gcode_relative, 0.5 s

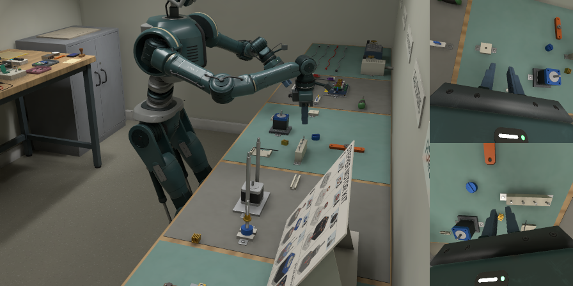R 604 -146 116, 5 9 -100, 24 -97 -7, 19. L 473 198 148, 67 -6 -74, -10 -100 0, 26. Base. Camera 820 -1769 714, -30 87 -40, 94 33 0

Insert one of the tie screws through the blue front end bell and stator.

T1 G91 G1 X3.6 Y-19.2 Z-15.5 A-3.8 B3.6 C-10.7 S18.5
